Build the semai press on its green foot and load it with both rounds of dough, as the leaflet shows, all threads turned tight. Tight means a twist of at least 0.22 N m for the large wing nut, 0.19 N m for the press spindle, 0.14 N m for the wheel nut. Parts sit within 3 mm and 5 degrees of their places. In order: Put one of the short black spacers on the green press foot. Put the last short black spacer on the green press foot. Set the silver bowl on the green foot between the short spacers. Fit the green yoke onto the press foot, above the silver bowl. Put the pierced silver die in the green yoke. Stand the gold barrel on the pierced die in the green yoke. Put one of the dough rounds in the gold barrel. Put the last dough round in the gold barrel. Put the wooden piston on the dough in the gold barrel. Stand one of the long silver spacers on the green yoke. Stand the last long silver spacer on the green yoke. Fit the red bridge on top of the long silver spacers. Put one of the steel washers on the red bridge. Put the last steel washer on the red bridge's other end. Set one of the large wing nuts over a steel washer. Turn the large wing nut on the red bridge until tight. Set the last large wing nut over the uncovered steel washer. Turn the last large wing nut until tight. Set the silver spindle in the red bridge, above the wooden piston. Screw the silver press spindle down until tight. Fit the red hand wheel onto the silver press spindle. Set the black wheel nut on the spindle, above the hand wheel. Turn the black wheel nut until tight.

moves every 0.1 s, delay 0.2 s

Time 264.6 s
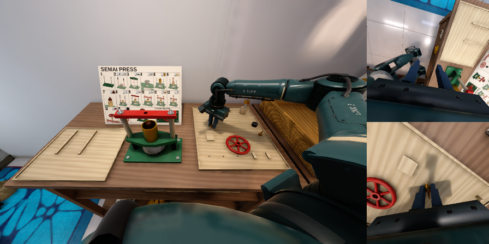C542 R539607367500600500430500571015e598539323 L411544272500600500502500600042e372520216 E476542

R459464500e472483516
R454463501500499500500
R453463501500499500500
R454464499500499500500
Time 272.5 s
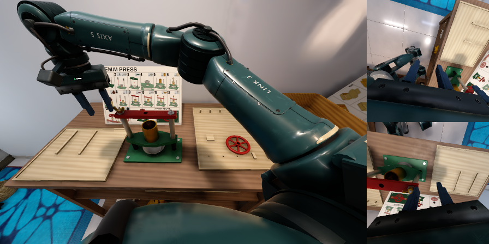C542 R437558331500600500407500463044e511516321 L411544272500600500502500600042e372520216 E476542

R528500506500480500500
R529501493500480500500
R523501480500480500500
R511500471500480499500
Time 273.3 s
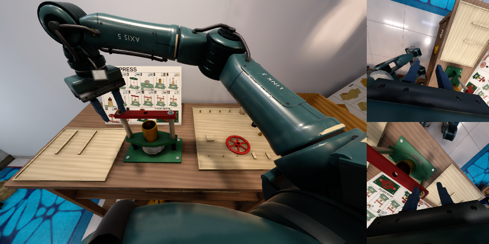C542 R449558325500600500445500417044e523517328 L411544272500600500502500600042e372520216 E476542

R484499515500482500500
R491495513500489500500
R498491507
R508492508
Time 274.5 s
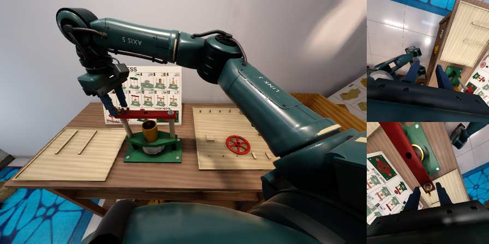C542 R449560335500600500471500404036e522520329 L411544272500600500502500600042e372520216 E476542

hold
hold
hold
hold
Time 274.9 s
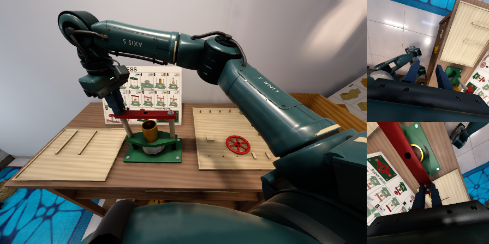C542 R449561335500600500470500405014e522520329 L411544272500600500502500600042e372520216 E476542

R500500500500521500500
R500500500500542500500e501493498
R500500500501551500500
R500500500501551500500
R500500500501552501500
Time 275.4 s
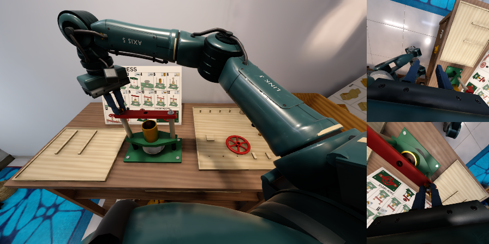C542 R449560335500600500436500423014e522519329 L411544272500600500502500600042e372520216 E476542

R500500500501552500500
R500500500501552500500
R500500500501552500500
R500500500501552501500
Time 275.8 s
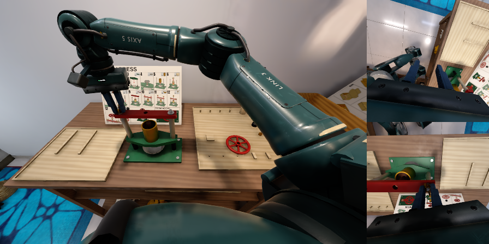C542 R449560335500600500401500490014e523517328 L411544272500600500502500600042e372520216 E476542

R500500500500552501500
R500500501500552500500
R500500501500553500500
R500500501501553500500e501491497
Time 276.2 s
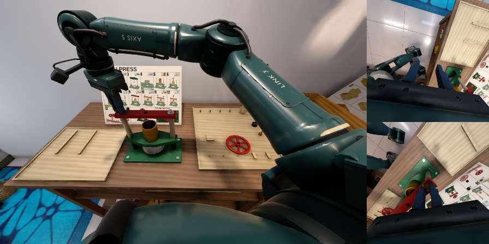C542 R449560335500600500421500562014e523515328 L411544272500600500502500600042e372520216 E476542

R500500500501550500500
R500500500501533500500
hold
hold
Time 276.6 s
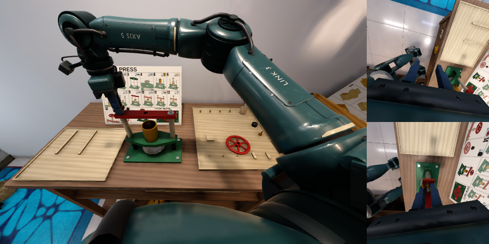C542 R449561335500600500479500598014e523512327 L411544272500600500502500600042e372520216 E476542

hold
R500500500500504500516
hold
hold
hold
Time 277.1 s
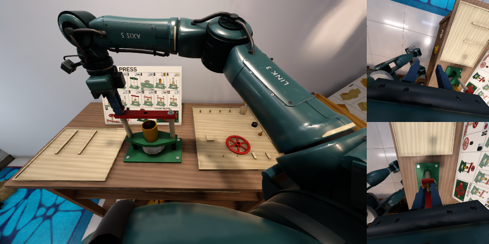C542 R449561335500600500482500598014e523512327 L411544272500600500502500600042e372520216 E476542

hold
hold
hold
hold
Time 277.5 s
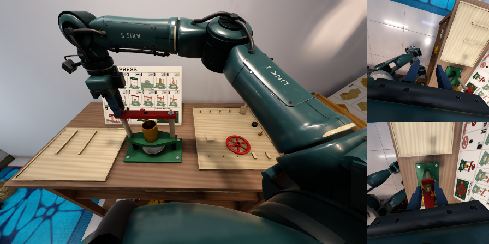C542 R449561335500600500486500599030e523512327 L411544272500600500502500600042e372520216 E476542

R500490500
R501480501
R508475504500504500500
R518477508500509500500
R533488516500517500500
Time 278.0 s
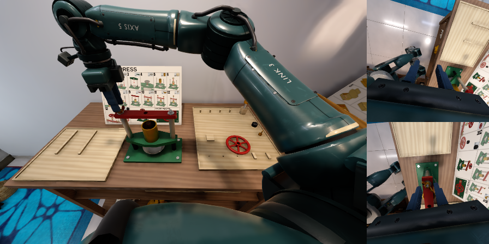C542 R449555335500600500486500599030e523510326 L411544272500600500502500600042e372520216 E476542

R546500522500523500500
R553507525500527500500
R555508525500527500500
R555509524500528499500
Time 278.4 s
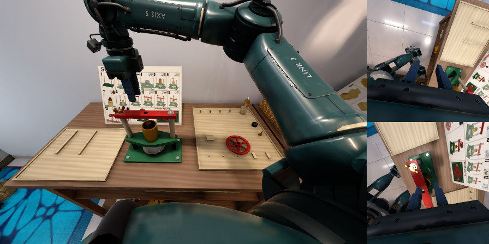C542 R462551341500600500509500600030e536507329 L411544272500600500502500600042e372520216 E476542

R556510522500528499500e550502500
R556513517500528500500
R556516512500528500500
R557520508500529500500
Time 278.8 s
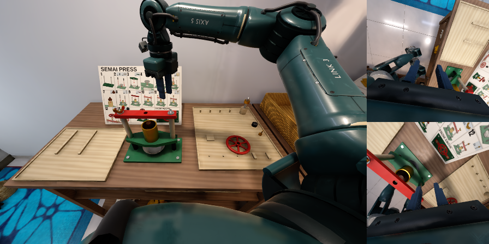C542 R486555352500600500549500587030e558509331 L411544272500600500502500600042e372520216 E476542

R556522504500528500500
R555524501500528499500
R555525500500527499500
R555525499500527500500e544518479
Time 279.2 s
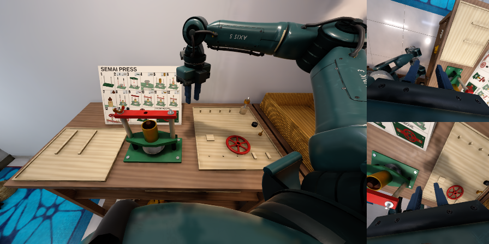C542 R514564355499600500584500555030e580514328 L411544272500600500502500600042e372520216 E476542

R554524499500527500500e541517476
R555524499500528500500
R554525499500527500500
R554525499499527499500
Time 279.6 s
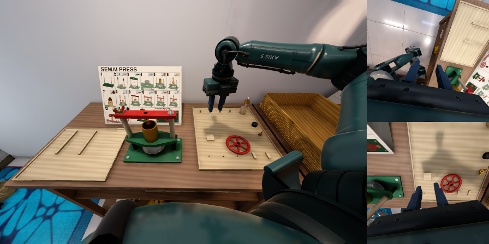C542 R537575355499600500599500516030e600522318 L411544272500600500502500600042e372520216 E476542

R555525499499527499500
R555525499500527499500
R555525499501527499500
R554525499500527500500
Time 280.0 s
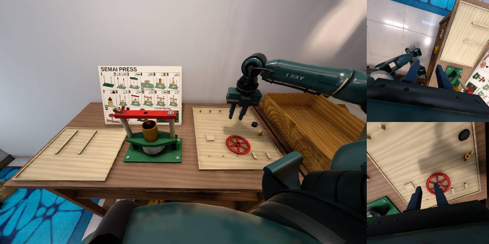C542 R561586355500600499597500475030e615532305 L411544272500600500502500600042e372520216 E476542

R552524500500527500500
R547521500500524499500
R540518499500520499500
R529513499500515500500e504508487
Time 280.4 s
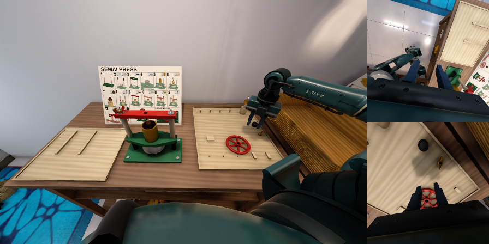C542 R585597354500600500579500439030e623541292 L411544272500600500502500600042e372520216 E476542

R520509500500510500500e503508490
R510504501
R503501500500501499500
hold
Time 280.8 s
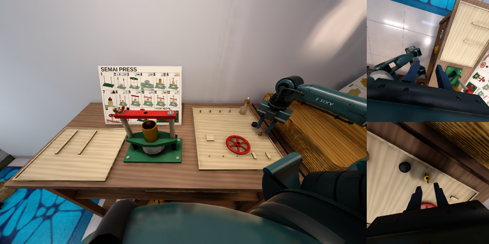C542 R596602354499600500565500424030e625544285 L411544272500600500502500600042e372520216 E476542

hold
hold
R502506503501499500500
R504513506501498500500
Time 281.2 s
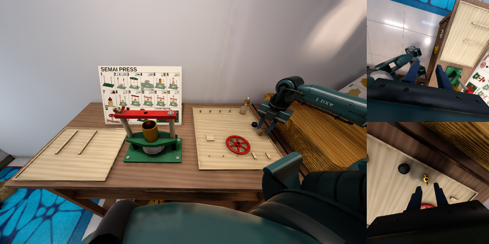C542 R596602354500600500565500424030e625545285 L411544272500600500502500600042e372520216 E476542

R504517505
R502518503
R501516501
R500512501
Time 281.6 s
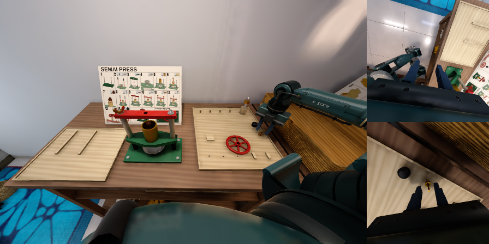C542 R598608356500600500566500425030e625544286 L411544272500600500502500600042e372520216 E476542

R500510500
R500508500
hold
R500504500
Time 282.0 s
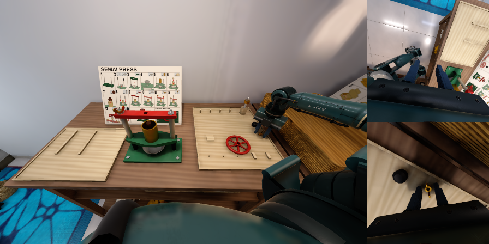C542 R598613356500600500566500425030e625543287 L411544272500600500502500600042e372520216 E476542

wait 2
R500501500
R500499500500500500470
R500498500
hold
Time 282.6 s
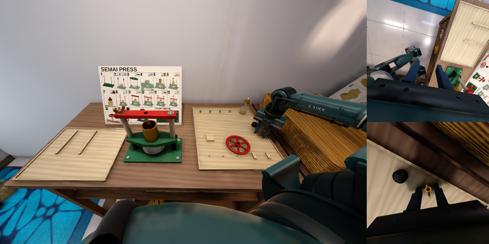C542 R598613356500600501566501425030e625543287 L411544272500600500502500600042e372520216 E476542

hold
hold
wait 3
R500492500
R499483500500499500500
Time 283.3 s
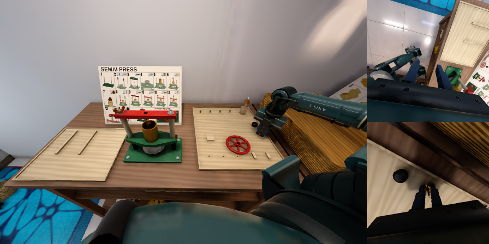C542 R598612356500600501566501425015e625543287 L411544272500600500502500600042e372520216 E476542

R493478499500494500500
R484476497499488500500
R472476495499479500500
R461477492500470500500
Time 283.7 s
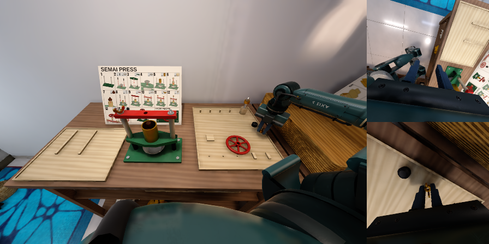C542 R597607356500600501569501428015e625544286 L411544272500600500502500600042e372520216 E476542

R453477490500463500500
R448476490499460500500
R447475490499460500500
R447474489499459501500
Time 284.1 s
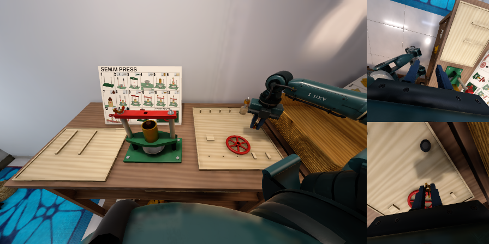C542 R584598353500600501589500455015e623541291 L411544272500600500502500600042e372520216 E476542

R448474489499459501500
R448474490499460501500e478479530
R447475490500460500500e475475530
R448475490500460500500e472475529
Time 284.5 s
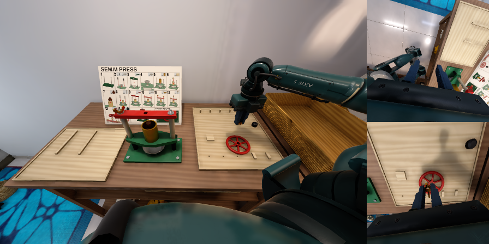C542 R558585348500600500597500522015e617535302 L411544272500600500502500600042e372520216 E476542

R448475489499460500500e468474528
R447474490499460501500
R447474490500459501500
R448475490500459500500
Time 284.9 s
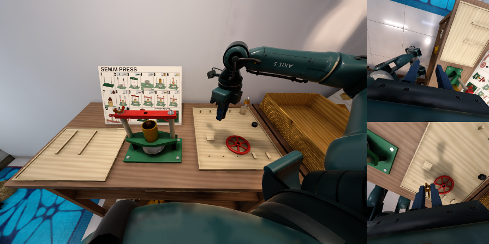C542 R535574344500600500567500574015e604524315 L411544272500600500502500600042e372520216 E476542

R449476490500461500500
R451477491499463500500e456481515
R458480492499467501500e461484510
R466483493500473501500
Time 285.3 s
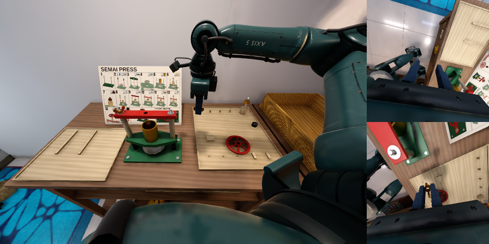C542 R513563339501600500513500599015e586515326 L411544272500600500502500600042e372520216 E476542

R477488495500482501500
R485493497500489500500
R492497499500494500500
R497498500500497500500
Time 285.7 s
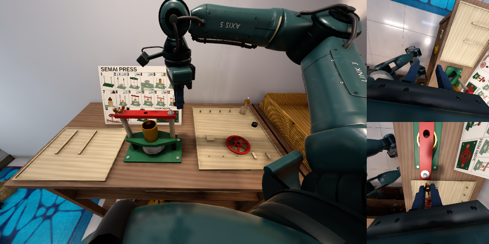C542 R497556336500600500473500596015e572509329 L411544272500600500502500600042e372520216 E476542

hold
R500500500
hold
hold
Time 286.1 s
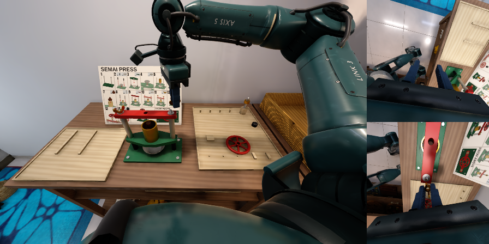C542 R495555336500600500467500594015e569509329 L411544272500600500502500600042e372520216 E476542

hold
R494501498
R488503496
R488504496
R493504497
R498505499
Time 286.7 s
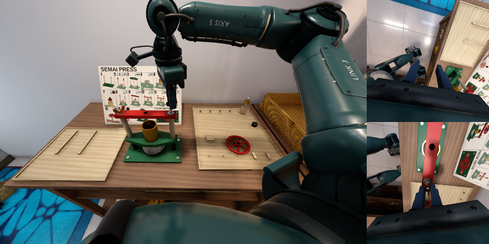C542 R493555335500600500467500594015e567509330 L411544272500600500502500600042e372520216 E476542

R501506500
R502506500
R502507500
R501508500
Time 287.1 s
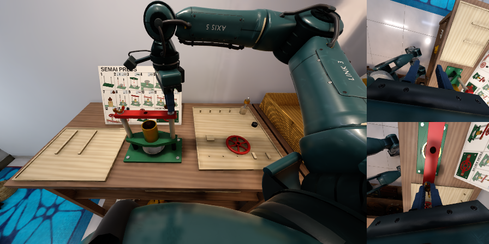C542 R491557334500600500467500594015e566509330 L411544272500600500502500600042e372520216 E476542

R500507500
R500504500
hold
hold
R500504500500524500500
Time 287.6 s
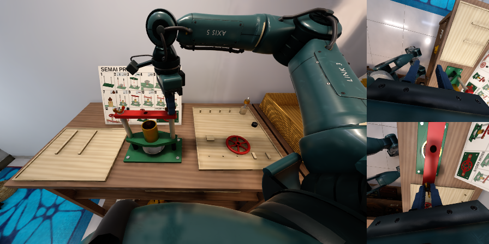C542 R491560334500600500467500594015e566511331 L411544273500600500502500600042e372520216 E476542

R500504500500548500500e501491496
R500504500501558500500e500488495
R500504500501556500529e500489495
R501504500500536500500
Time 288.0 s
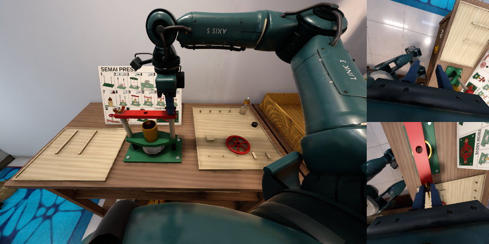C542 R491560334500600500500500600015e566509330 L411544272500600500502500600042e372520216 E476542

hold
hold
hold
hold
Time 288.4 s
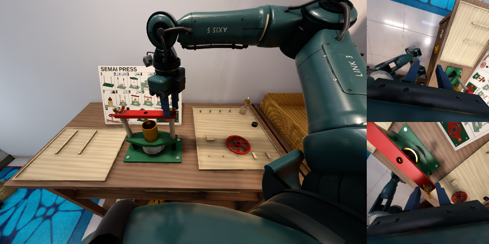C542 R492561334500600500551501586042e567506329 L411544272500600500502500600042e372520216 E476542

R499499500
R499495500
R500491500
R500491500
R499494503500499500500
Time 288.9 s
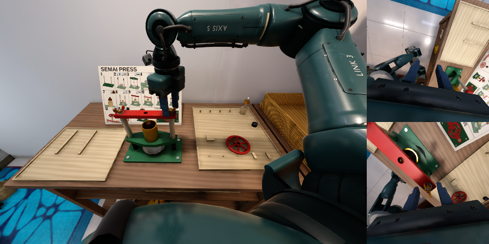C542 R491560334500600500551500586044e566506329 L411544272500600500502500600042e372520216 E476542

R492497513500490500500
R487499523500481500500
R493501526500477499500
R505501524500476500500
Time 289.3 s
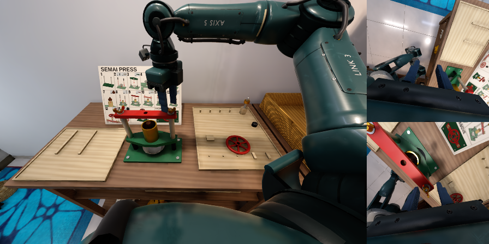C542 R489557338500600500542501591044e565505329 L411544272500600500502500600042e372520216 E476542

R515501517500476500500
R521501506500476500500
R518500491500475500500
R511500479500475500500
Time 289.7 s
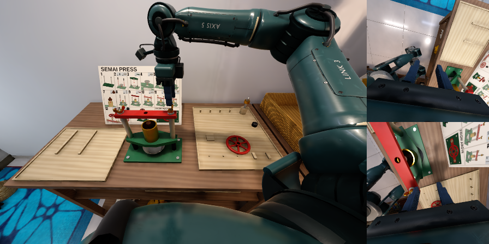C542 R492557346500600499508501600044e564509330 L411544272500600500502500600042e372520216 E476542

R498500473500476500500e502496498
R486500474500476499500
R475500482500475499500
R468501493499476500500
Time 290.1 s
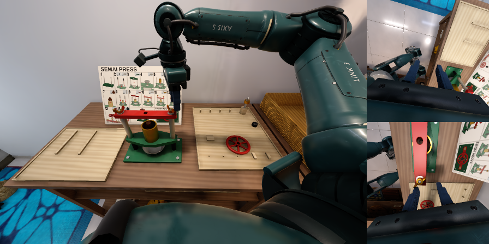C542 R494557338500600500471500596043e569510330 L411544272500600500502500600042e372520216 E476542

R471501506499477500500
R479500516500476501500
R492500521500476501500
R504500521500476500500
